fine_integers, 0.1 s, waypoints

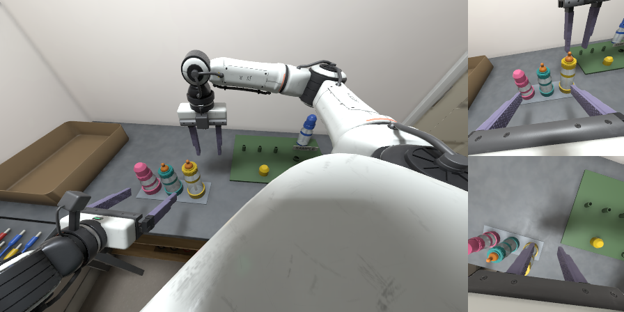R 454 -287 158, 1 0 -100, -70 -71 -1, 60. L 457 -65 134, 48 -66 -57, -81 -59 0, 128. Base. Head -47 45. Camera 125 -59 529, 48 -51 -71, -73 -68 0
45432,-28695,15804,-28995,11953,-92,6039,45737,-6486,13444,21979,-11143,11451,12774,0,0,0,-8223,7935

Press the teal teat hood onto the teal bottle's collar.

41486,-32369,14904,-29025,11963,126,6039,45770,-6512,13445,22000,-11146,11452,12774,-19,2,-1,-8203,7930
